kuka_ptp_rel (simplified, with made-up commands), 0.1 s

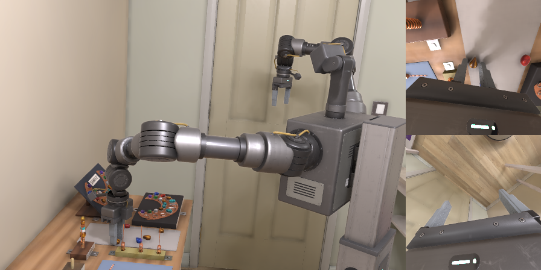R joints -24 147 28 86 -83 50 116, 479 -445 384, 0 0 -100, 0 100 0, 110. L joints 104 57 -127 86 -66 9 -46, 509 513 18, 0 0 -100, 27 -96 0, 27. Torso joints 690. Base. Camera -429 1326 670, 59 -77 -23, -78 -62 7

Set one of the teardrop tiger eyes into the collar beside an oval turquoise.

L: PTP_REL {A1 -0.11, A2 -0.01, A3 0.07, A4 -0.08, A5 -0.01, A6 -0.01, A7 0.43}
L: GRIP(0.4)
